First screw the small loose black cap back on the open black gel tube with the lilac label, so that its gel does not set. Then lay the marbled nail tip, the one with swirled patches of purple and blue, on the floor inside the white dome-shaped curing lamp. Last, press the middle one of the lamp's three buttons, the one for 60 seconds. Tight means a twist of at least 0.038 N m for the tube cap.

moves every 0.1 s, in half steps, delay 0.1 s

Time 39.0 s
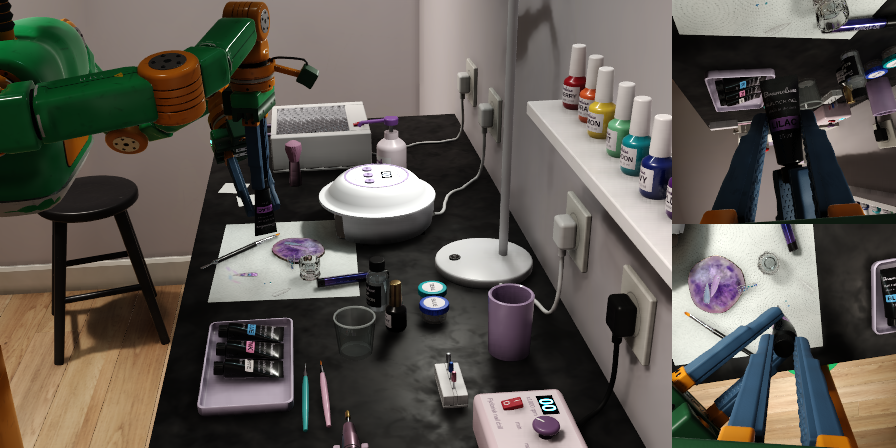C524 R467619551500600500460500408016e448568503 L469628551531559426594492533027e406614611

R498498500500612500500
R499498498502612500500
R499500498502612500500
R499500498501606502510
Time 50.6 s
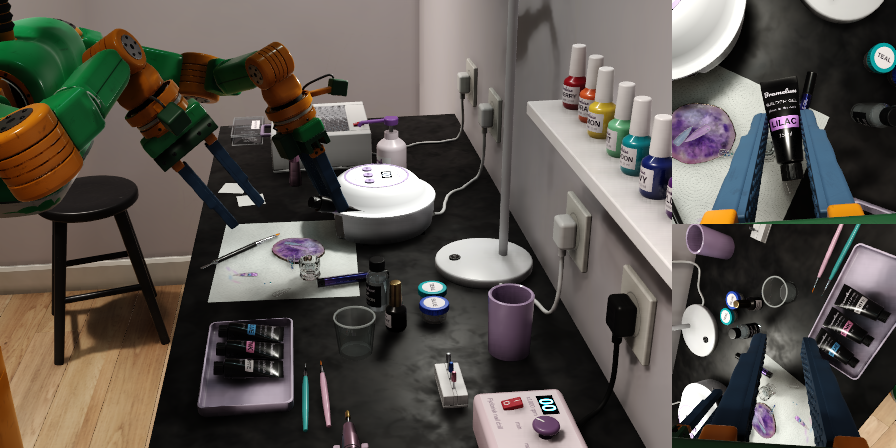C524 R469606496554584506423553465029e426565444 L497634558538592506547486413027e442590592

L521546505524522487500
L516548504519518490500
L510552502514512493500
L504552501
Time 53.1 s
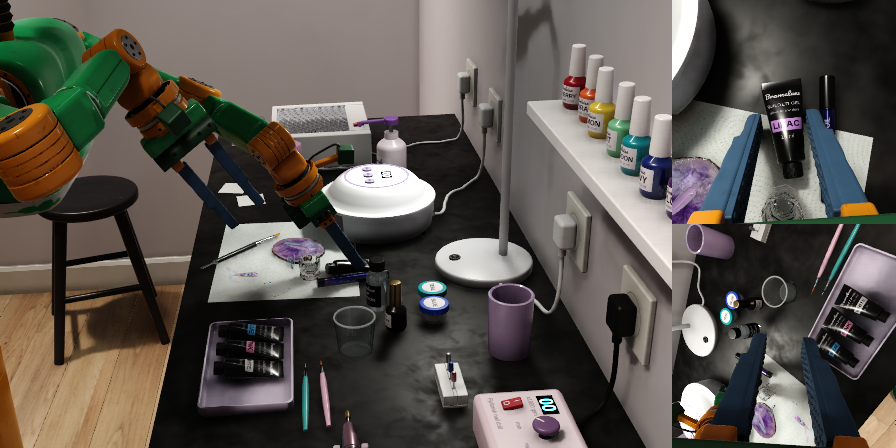C524 R469606496554584506423553465029e426565444 L502653559548587516531500405037e440596588

L500476502
L498484501
hold
hold
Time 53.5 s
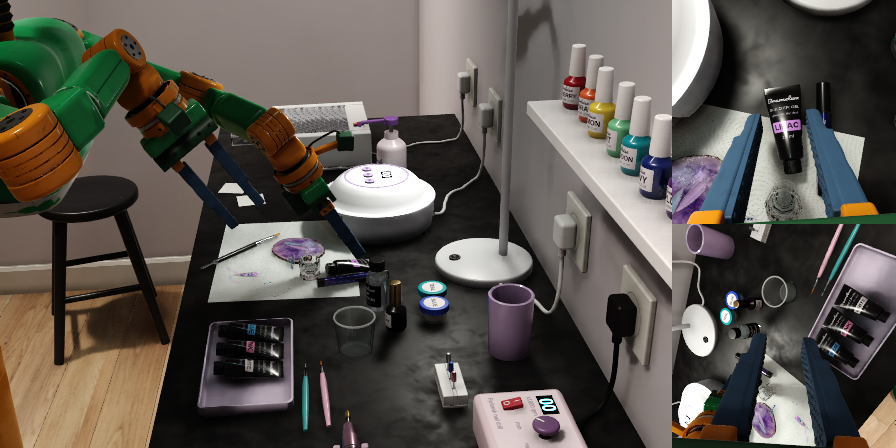C524 R469606496554584506423553465029e426565444 L502649559548587516531500405037e440595588

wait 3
R499500504 L499500506
hold
R499498504
hold
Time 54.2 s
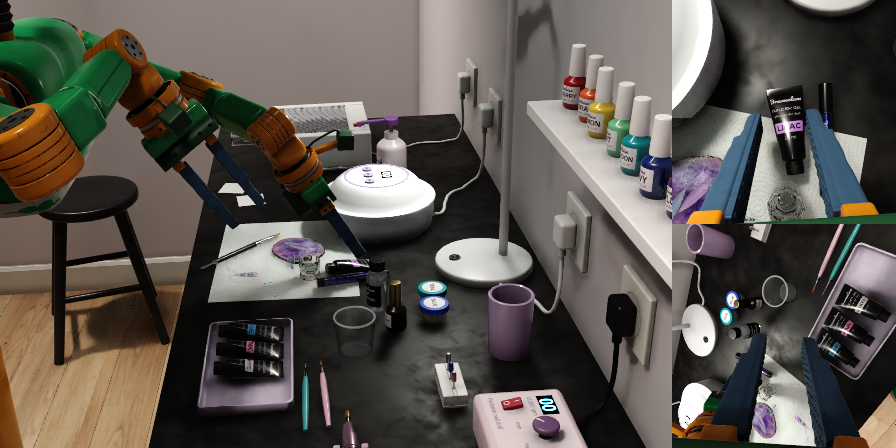C524 R469606497554584506423552465029e426565444 L502649560548587516531500405037e440595589

hold
R498500501 L494492501498496501506
L487484501495490503500
L479474501493480504500
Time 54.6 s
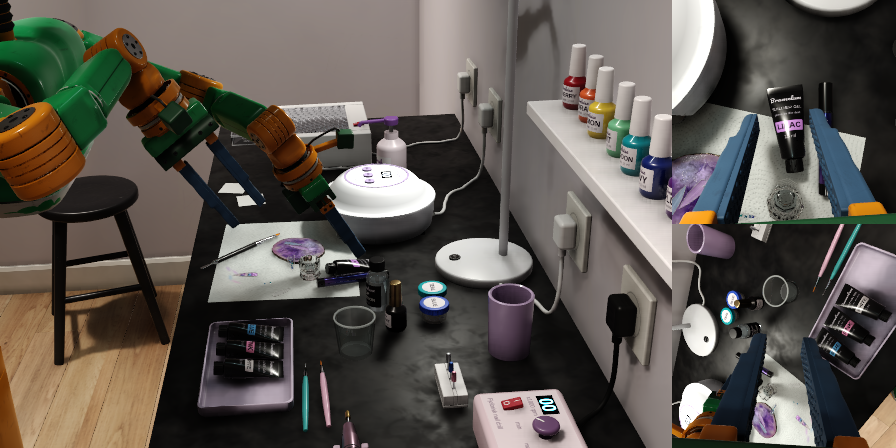C524 R469606497554584506423553465029e427565444 L501648560546587516534499406043e440595589

L473468502492472506500
L467472502490468508500
L463482501488468507500
L461492501487466509500
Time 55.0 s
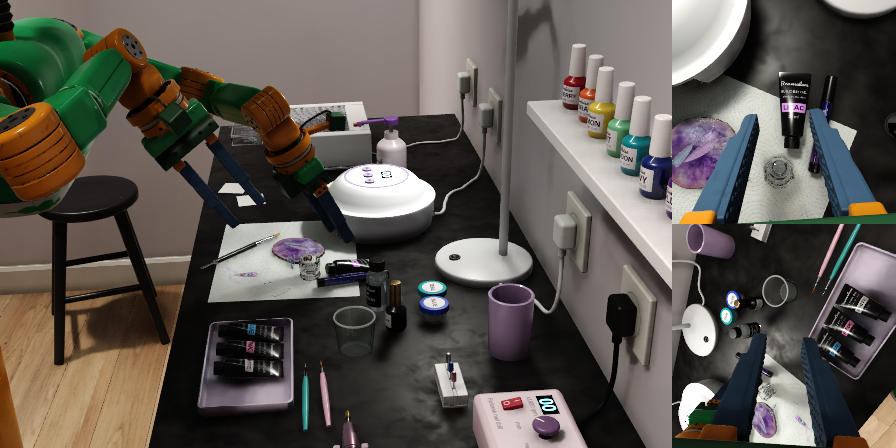C524 R469606497554584506423553465029e427565444 L495642559538591518554494416043e441593589

L459500500487466509500
L457504498489466510500
L455504499489466510500
L455504497487466509500
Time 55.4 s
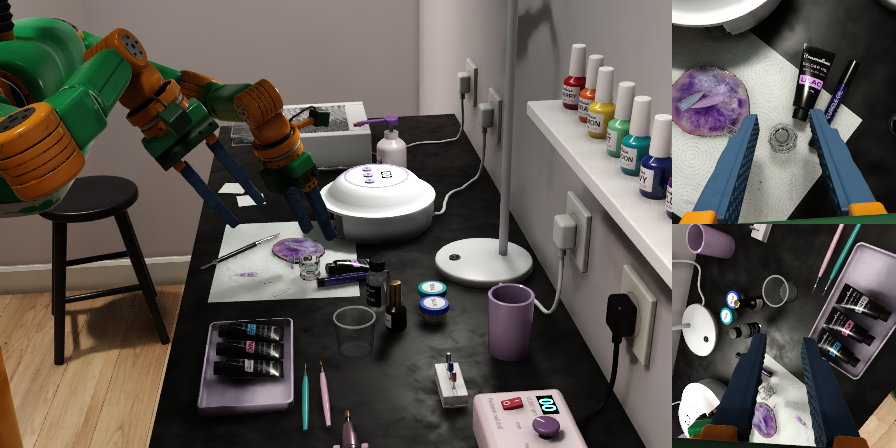C524 R469606497554584506423553465029e427565444 L486642558528594518573491433043e440596588

L457504498487466509500
L457504498487466509500e499502506
L457504498487466509500e499496512
L457504498487466509500e499496514
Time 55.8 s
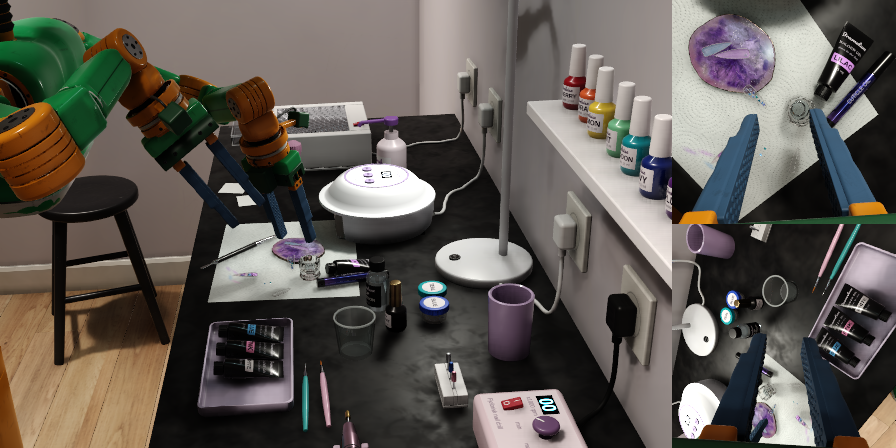C524 R469606497554584506423553465029e427565444 L478643557518597515588490454043e439597590

L455504497489466510500e499498514
L455504497489466510500e499498514
L456504495487466509500e496500516
L458504496487466511500e493500519
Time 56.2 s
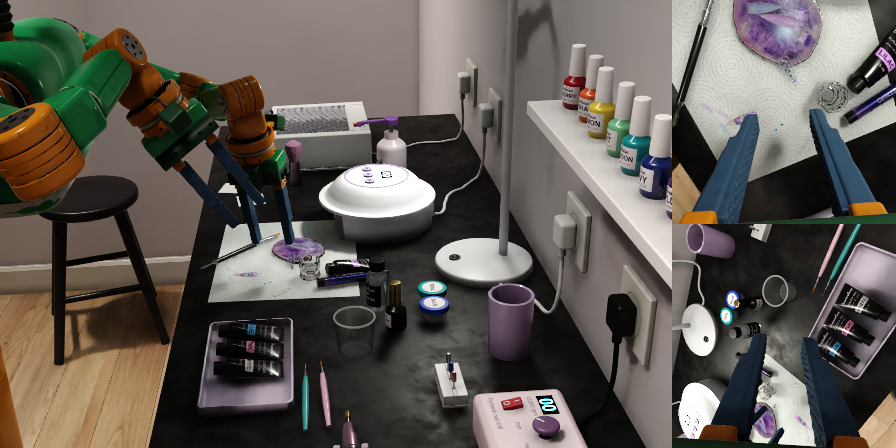C524 R469606497554584506423553465029e427565444 L469644556509599509597493479043e438597593

L458504496487468511500e493500519
L460506496487470509500e493500521
L466512498490472508500e492500523
L476520498492480506500e496498516
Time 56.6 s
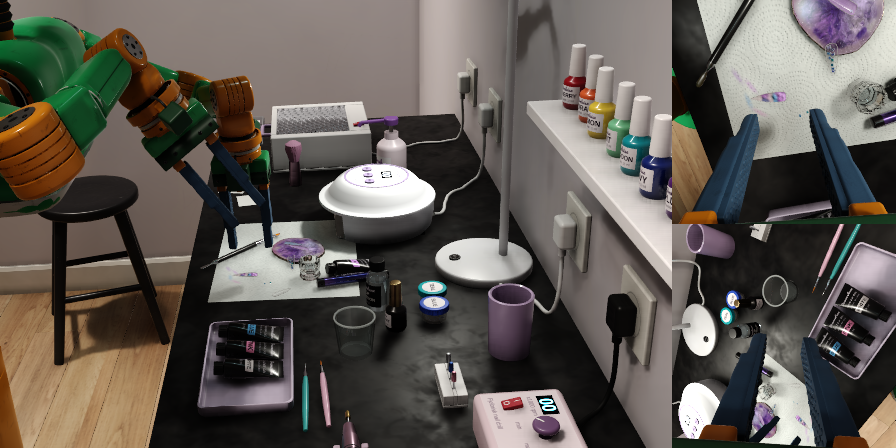C524 R469606497554584506423552465029e427565444 L461645555503600503600497499043e437597597

L486526499497490503500
L494524501
L496518499
L498510500
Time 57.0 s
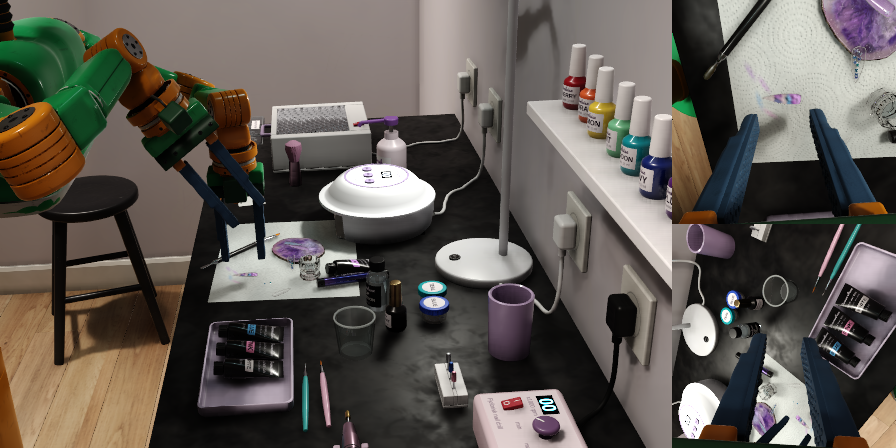C524 R469606497554584506423553465029e427565444 L459651555500600501600500506043e435598599

hold
L498500501
hold
L497502503
L498510508498500501500
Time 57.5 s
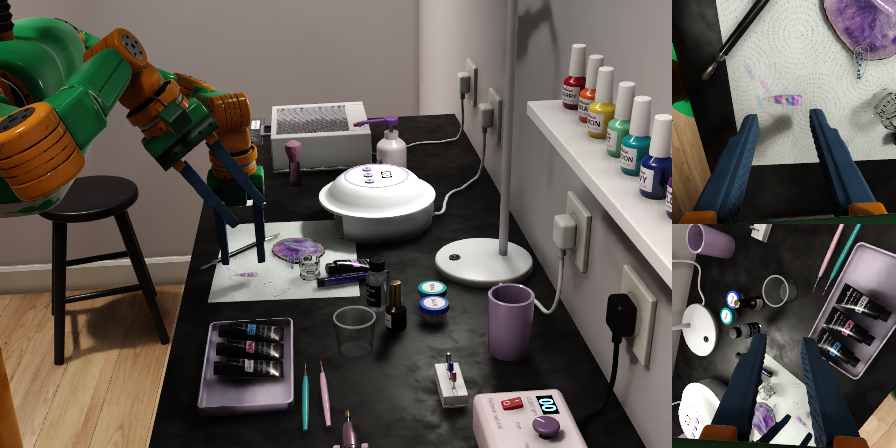C524 R469606497554584506423553465029e427565444 L459651555500600501600500506043e435599599

L497520512
L497524514498502500500
L497524512
L498518508
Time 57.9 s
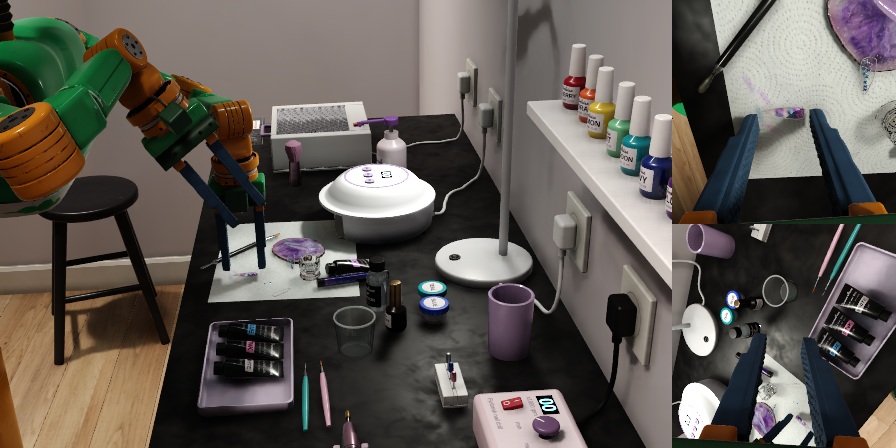C524 R469606497554584506423553465029e427565444 L459655557500600499600500505043e433600601

L499514504
L500510500500500500500
L498508500
hold
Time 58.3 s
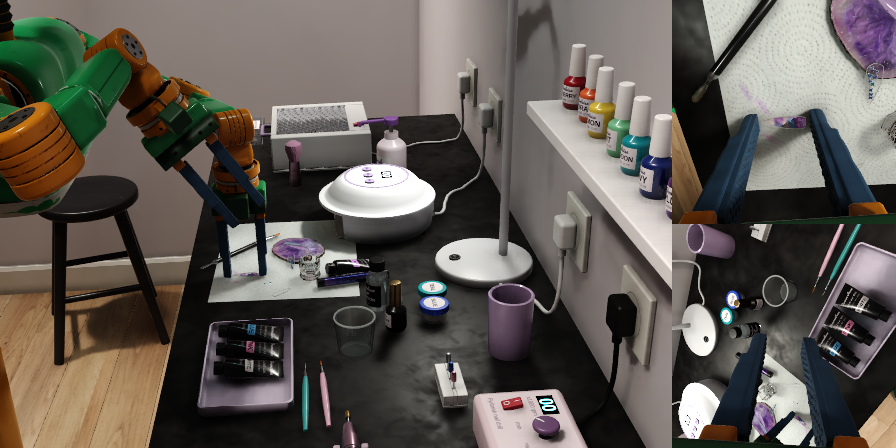C524 R469606497554584506423553465029e427565444 L459658557500600499600500505043e432601601

hold
hold
L498502501500500500497
L498502501500500500508
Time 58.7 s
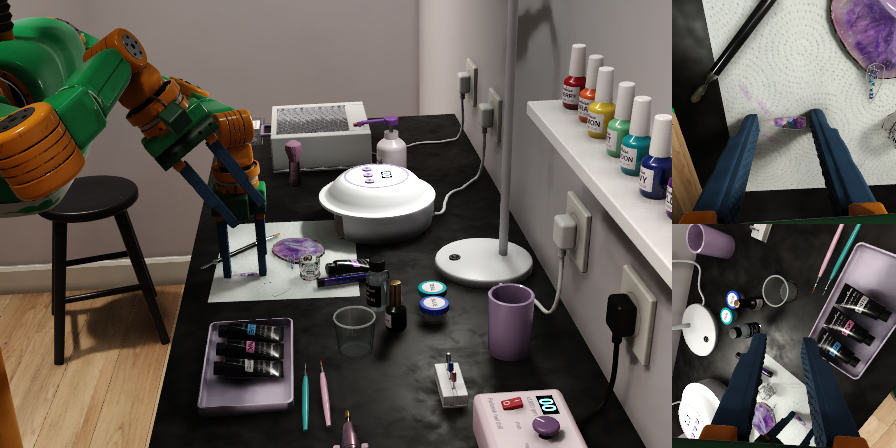C524 R469606497554584506423553465029e427565444 L459658557500600499600500505040e432601601

L498502501500500500497
hold
hold
hold
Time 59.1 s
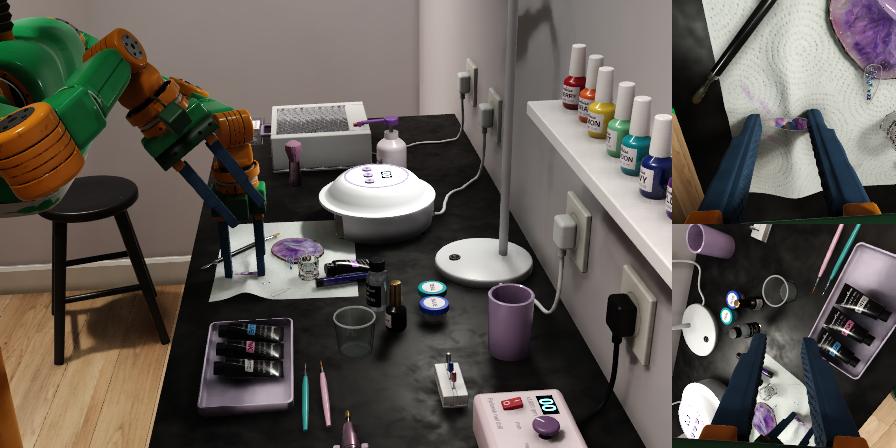C524 R469606497554584506423553465029e427565444 L459658557500600500600500505038e432601601

hold
hold
hold
hold
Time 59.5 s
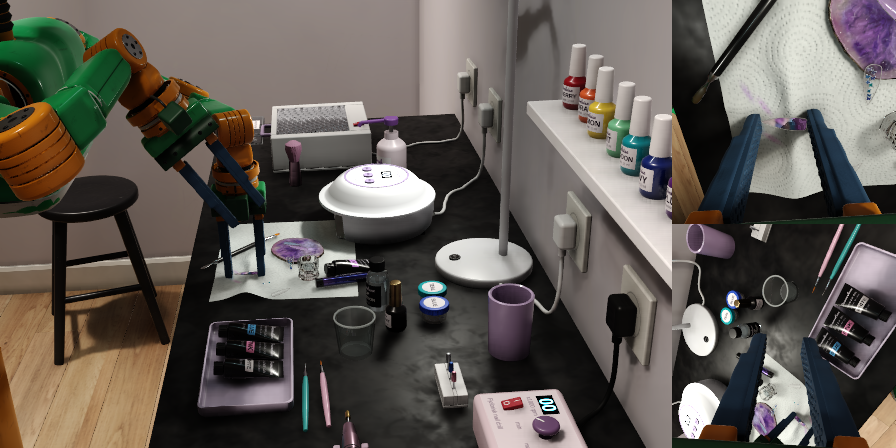C524 R469606497554584506423553465029e427565444 L459658557500600500600500505038e432601601

hold
hold
hold
hold
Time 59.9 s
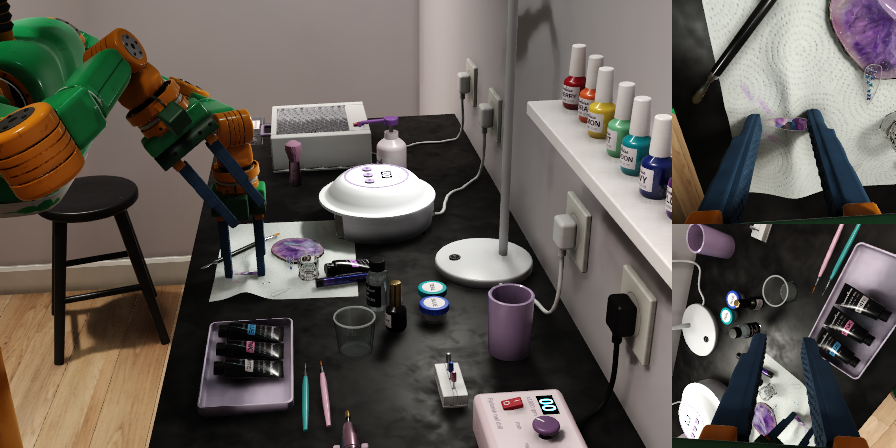C524 R469606497554584506423553465029e427565444 L459658557500600500600500505038e432601601

hold
hold
hold
hold
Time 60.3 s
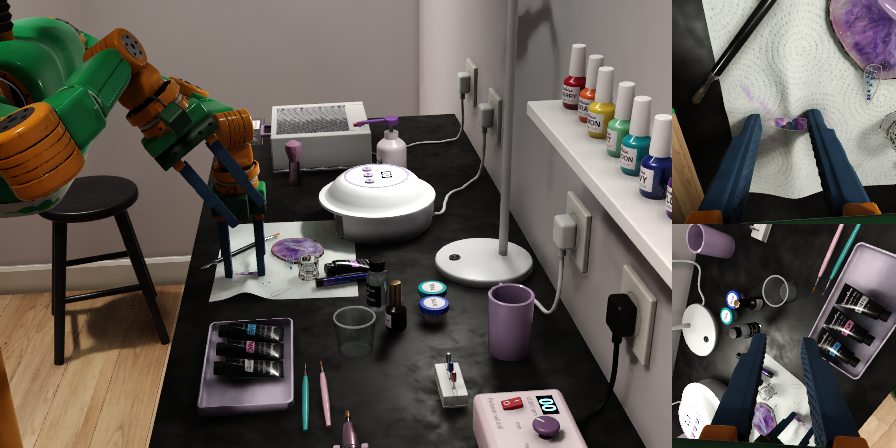C524 R469606497554584506423553465029e427565444 L459658557500600500600500505038e432601601

hold
hold
hold
hold
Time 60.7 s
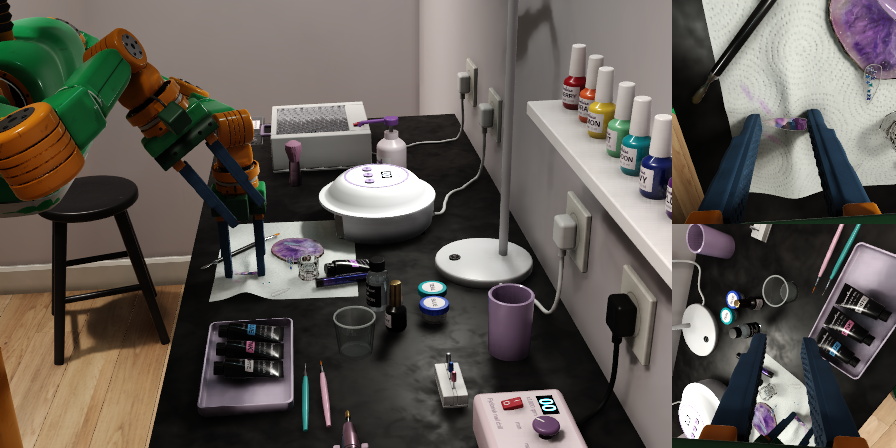C524 R469606497554584506423553465029e427565444 L459658557500600500600500505038e432601601

hold
hold
hold
hold
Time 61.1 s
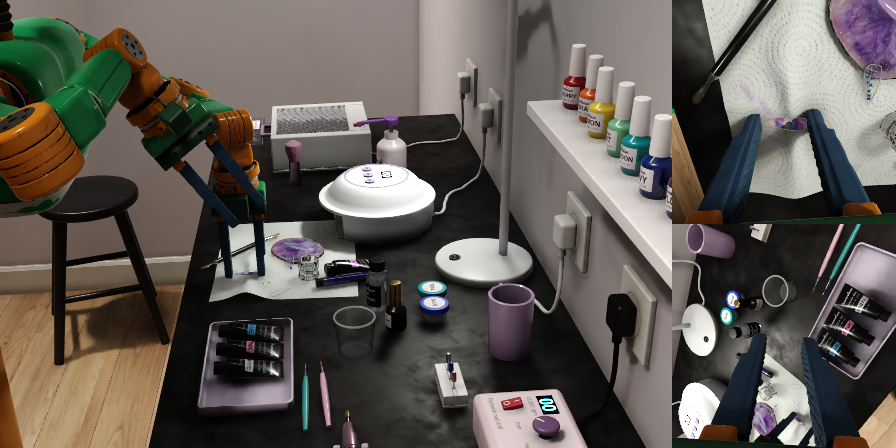C524 R469606497554584506423553465029e427565444 L459658557500600500600500505038e432601601

hold
hold
hold
hold
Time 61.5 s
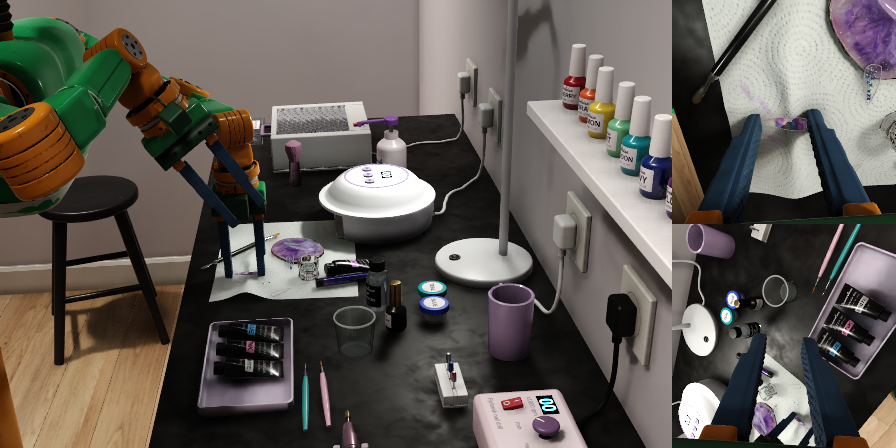C524 R469606497554584506423553465029e427565444 L459658557500600500600500505038e432601601

hold
hold
hold
hold
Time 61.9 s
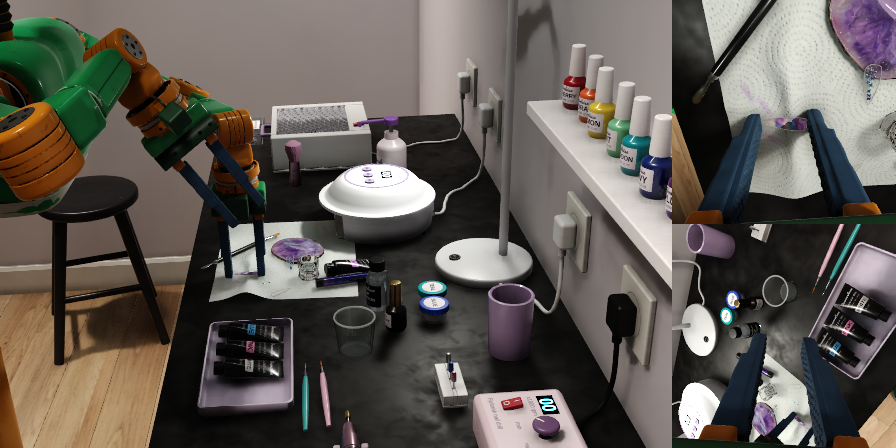C524 R469606497554584506423553465029e427565444 L459658557500600500600500505038e432601601

hold
hold
hold
hold
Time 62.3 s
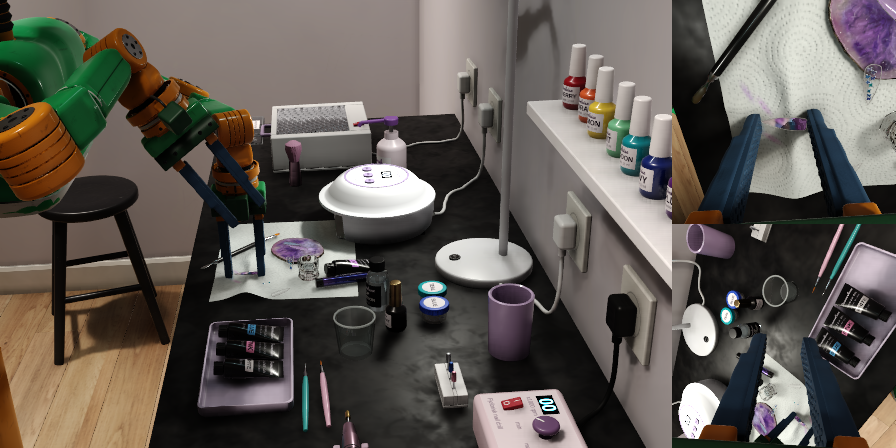C524 R469606497554584506423553465029e427565444 L459658557500600500600500505038e432601601

hold
hold
hold
hold
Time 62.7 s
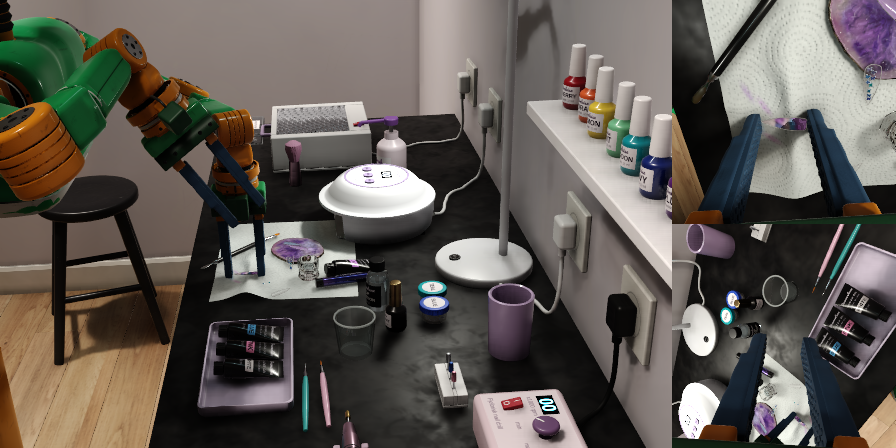C524 R469606497554584506423553465029e427565444 L459658557500600500600500505038e432601601

hold
hold
hold
hold
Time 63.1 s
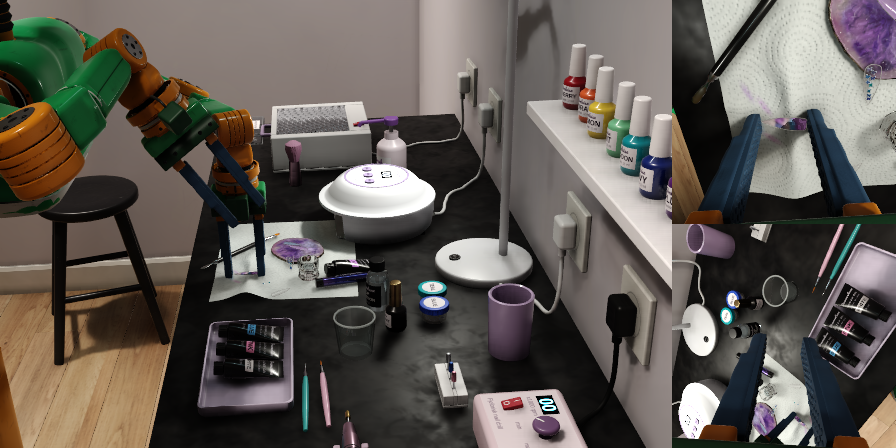C524 R469606497554584506423553465029e427565444 L459658557500600500600500505038e432601601

hold
hold
hold
hold
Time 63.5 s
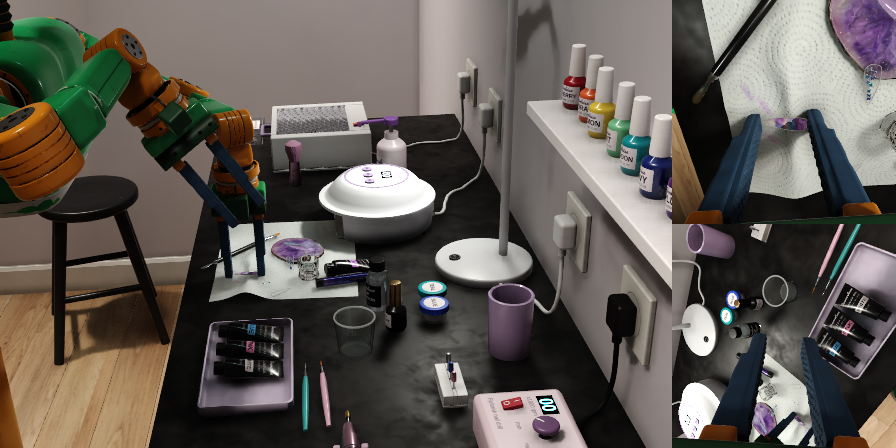C524 R469606497554584506423553465029e427565444 L459658557500600500600500505038e432601601

hold
hold
hold
hold
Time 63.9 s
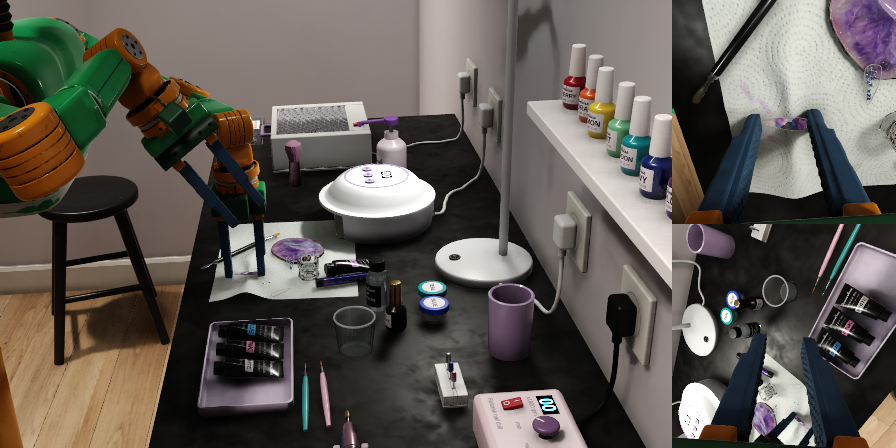C524 R469606497554584506423553465029e427565444 L459658557500600500600500505038e432601601

L498498501
L498492501
L499484504502502500500
L502480509504506499500
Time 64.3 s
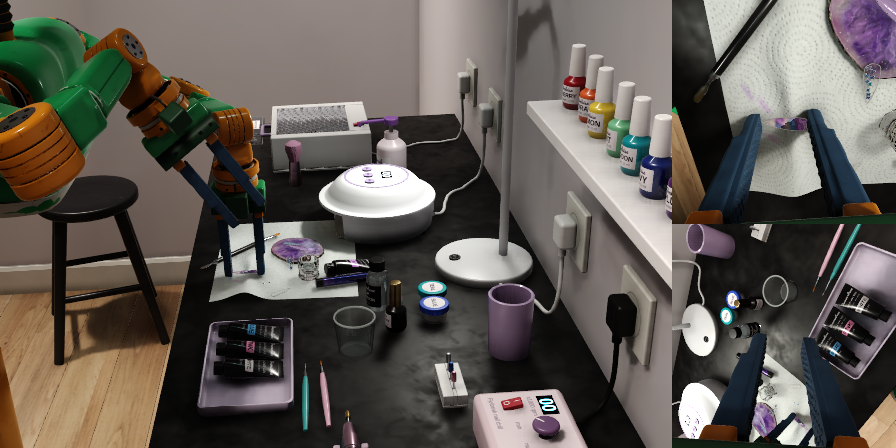C524 R469606497554584506423552465029e427565444 L459657558500600500600500505038e433600601

L504484515509514496500
L507488522514522493500
L512490528518528492500
L513494532520530493500
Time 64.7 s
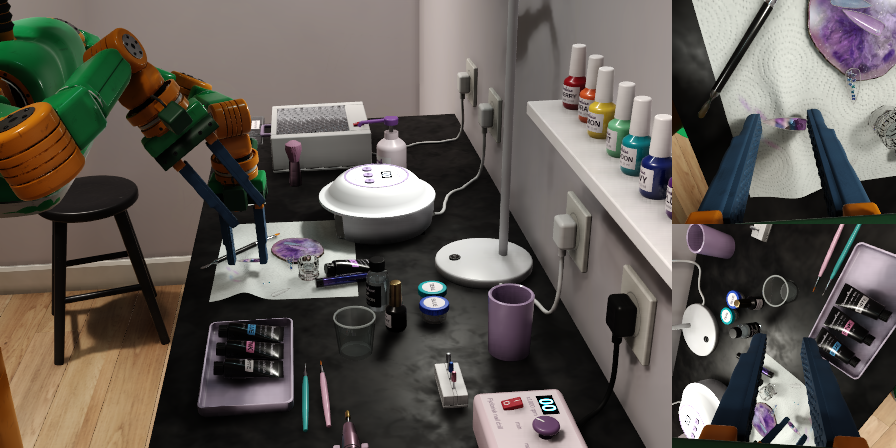C524 R469606497554584506423553465029e427565444 L461654562504599509599497490038e434598601

L513494532520530493500
L513494532523530491500
L513492530523532491500
L513492530521532491500
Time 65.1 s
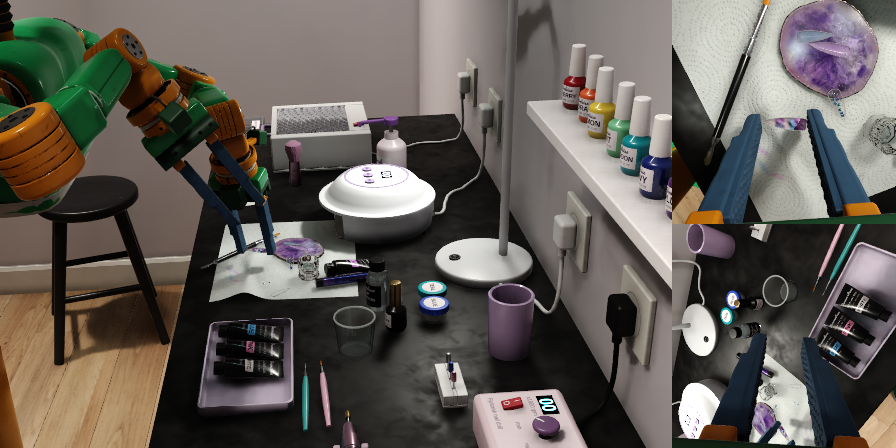C524 R469606497554584506423553465029e427565444 L464652569514596523594495466038e436595601

L515492530520530493500
L515492530520530493500
L513492530521530491500
L513494530521530491500
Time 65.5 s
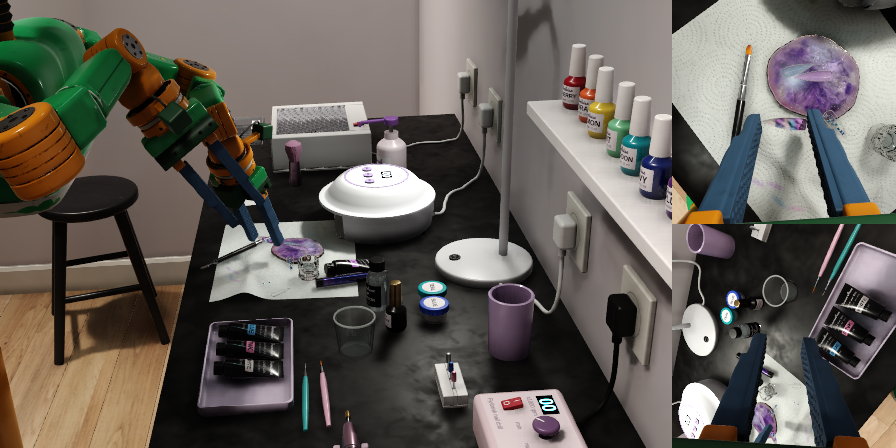C524 R469606497554584506423553465029e427565444 L467651575525591533584496445038e436593603

L513494530519530490500
L513496530515530487500
L513500530512530482500
L513502530511530480500
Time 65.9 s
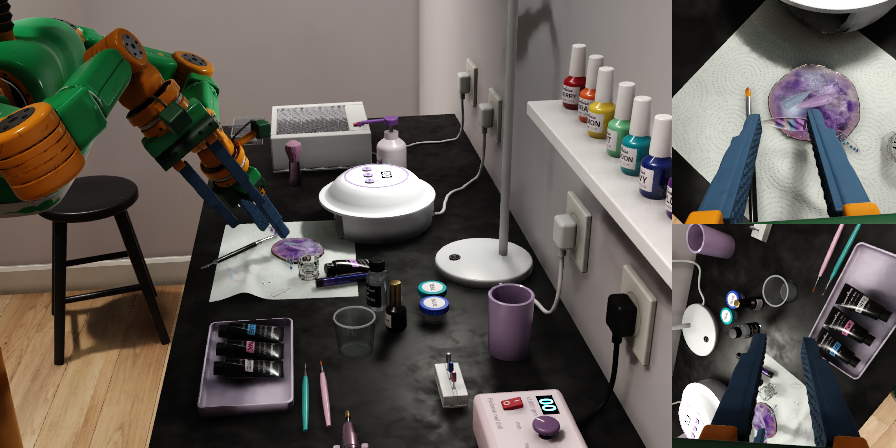C524 R469606497554584506423553465029e427565444 L470650582542583536569497428038e434592608

L513502532511530480500
L513504532509530480500
L511504529509530480500
L511504529509530480500
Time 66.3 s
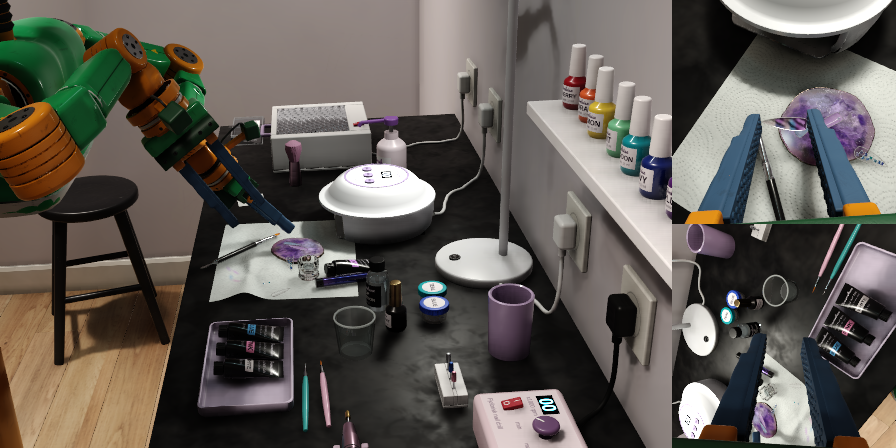C524 R469606497554584506423553464029e427565444 L473651588561573531550494414038e427591617

L512502528509530480500
L512502528509530480500
L512502528509530480500
L510502527509530480500
